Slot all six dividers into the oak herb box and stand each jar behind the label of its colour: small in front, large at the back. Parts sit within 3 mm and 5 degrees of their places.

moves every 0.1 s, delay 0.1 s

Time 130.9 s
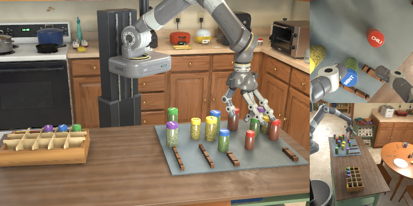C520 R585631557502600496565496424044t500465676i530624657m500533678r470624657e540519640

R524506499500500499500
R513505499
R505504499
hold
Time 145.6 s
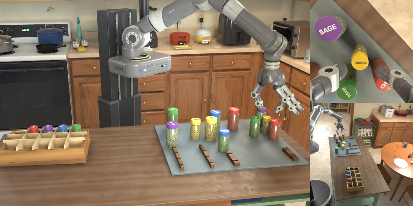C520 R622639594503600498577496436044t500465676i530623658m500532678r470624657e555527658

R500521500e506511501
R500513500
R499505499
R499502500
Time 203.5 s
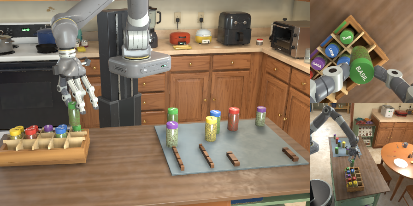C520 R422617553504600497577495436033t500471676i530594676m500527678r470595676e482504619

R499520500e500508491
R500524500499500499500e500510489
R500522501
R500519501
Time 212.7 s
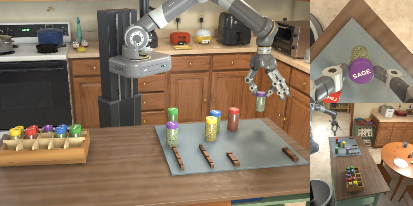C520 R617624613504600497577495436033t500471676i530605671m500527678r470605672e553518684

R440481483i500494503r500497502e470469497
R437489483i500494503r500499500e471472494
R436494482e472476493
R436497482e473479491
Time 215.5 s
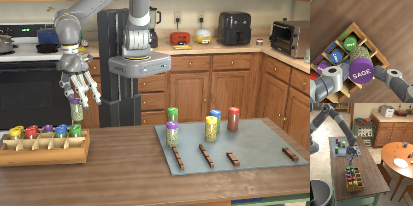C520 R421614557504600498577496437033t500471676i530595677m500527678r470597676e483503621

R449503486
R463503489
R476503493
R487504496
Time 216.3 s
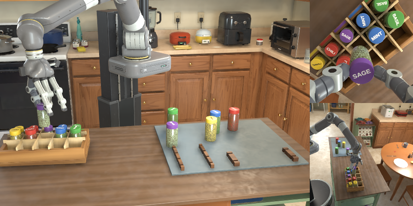C520 R394617550504600497577496436033t500471676i530595677m500527678r470597676e465515610

hold
R500506501
R499513502e501506495
R499520501e500508493
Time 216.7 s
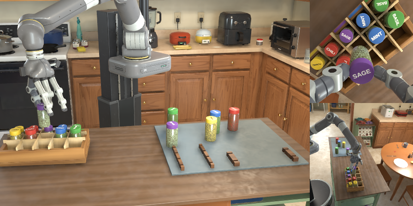C520 R394618550503600497577496436033t500471676i530595677m500527678r470597676e465515609

R500523500e499509493
R500522500e499508494
R501519501499500500500e499507495
R500521501
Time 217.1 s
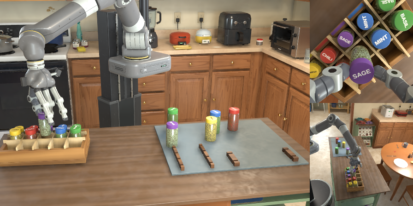C520 R394628550503600497577496436033t500471676i530595677m500527678r470597676e464519606

R500525501
R500524500
R500521500
R500514500
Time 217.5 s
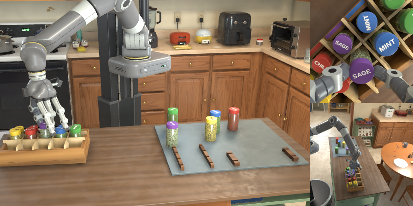C520 R394638550504600497577495436033t500471676i530595677m500527678r470597676e463523603

R500507500
hold
R501500501
hold
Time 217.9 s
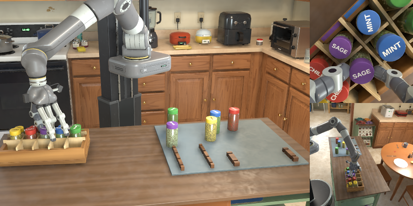C520 R394642550503600496577495436033t500471676i530595677m500527678r470597676e462525602

R500500500
Rt500512496m500481494r500499500
R500500500t500504499m500494499r500499500
Rt500499500m500501500r500501500
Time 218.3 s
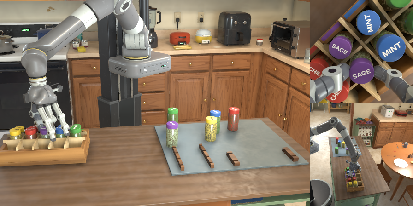C520 R394642550503600496577495436033t500471676i530595677m500527678r470596676e462525602

Rt500498500m500502500r500501500
Rt500497500m500503500
Rt500496500m500503500
Rt500490500i500515492m500509500r500513492
Ri500522487r500520487
Rt500494500i500522486r500520487
Ri500515489r500515489
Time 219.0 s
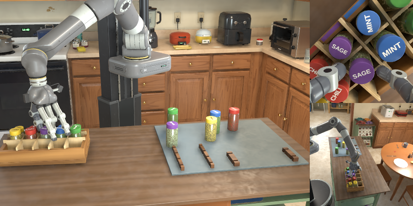C520 R394643550503600496577495436051t500462676i530606671m500536678r470607670e462525602

Ri500510492r500509493
Rr500506495
R500498500i500504497
R500491500i500502498r500502498
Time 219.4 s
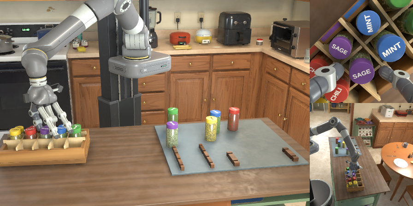C520 R394642550503600496577495436055t500460676i530622659m500539678r470622659e462525602

R502483500i500501499
R510477501
R521476502i500504496e519484509
R537480504e530481511
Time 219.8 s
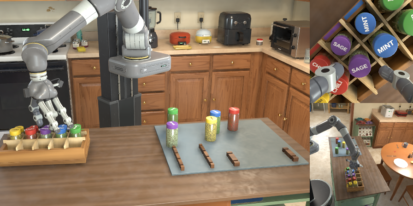C520 R396636550503600496577495436056t500460676i530622660m500539678r470624657e464521605

R553485505
R561490505501500500500i500504496
R563494506
R564497506
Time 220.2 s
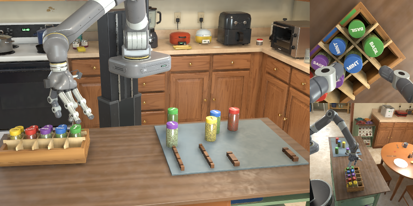C520 R417629552503600496577495436056t500460676i530622659m500539678r470624657e479511612

R564499506i500503497e537488519
R564501506e536491519
R563501505i500503497e533492520
R563501506
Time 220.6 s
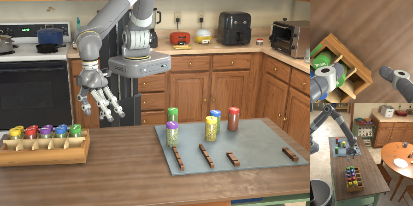C520 R445628555503600496577495436056t500460676i530621660m500539678r470624657e496505622

R564501506
R564502506i500503497
R564502506e529499520
R563502506
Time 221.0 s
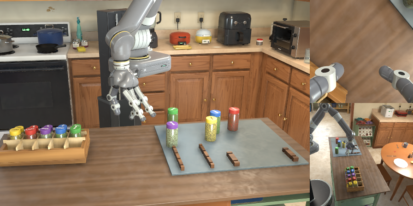C520 R474629558503600496577495436056t500460676i530621660m500539678r470624657e509502632

R563502506i500503497
R559503505
R554504505
R543504504i500503497e519507510
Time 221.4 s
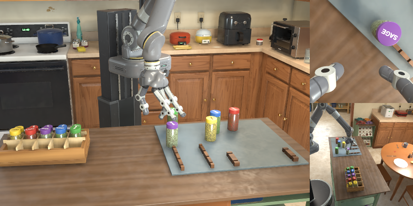C520 R502630561503600497577496436056t500460676i530619662m500539678r470624657e520502640

R531504503
R518505502i500503497
R509504500i500503497
R503503500
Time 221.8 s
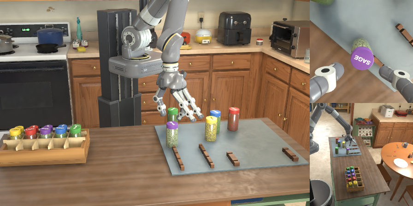C520 R516632563503600497577496436056t500460676i530617663m500539678r470624657e527505644

R501501500
hold
Ri500506495
R500502500501500500500
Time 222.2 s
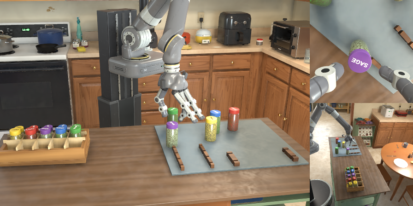C520 R517633563503600497577495436056t500460676i530616665m500539678r470624657e528505644

R500511500
R500519500i500505496
R500520500i500505496
R499516501i500505496
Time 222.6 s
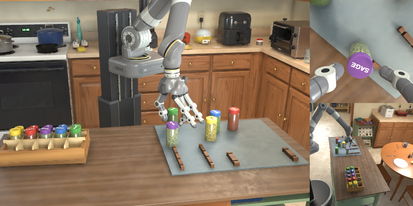C520 R518638563503600498577496436056t500460676i530620662m500539678r470624657e529507641

R499509501i500504496
hold
R500500500
hold
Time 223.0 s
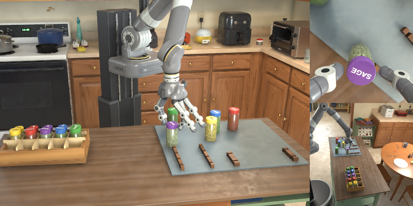C520 R517642563503600498577496436056t500460676i530624658m500539678r470624657e529509639

Rt500504500m500495500
Rt500505500
Rt500505500m500495500
Rt500505500m500495500
Rt500505500m500495500
Rt500505500m500495500
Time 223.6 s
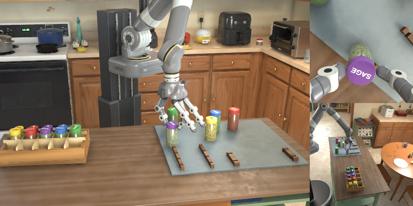C520 R517642563503600498577496436044t500465676i530624657m500532678r470624657e529509639

Rt500501500m500499500
Rt500506498i500497502m500490497r500497502
Rt500512497i500493506m500481494r500493506
Rt500516495i500492506m500475491r500492506
R500498500i500492506m500477492r500492506
R500490500t500516495i500492506m500476492r500492506
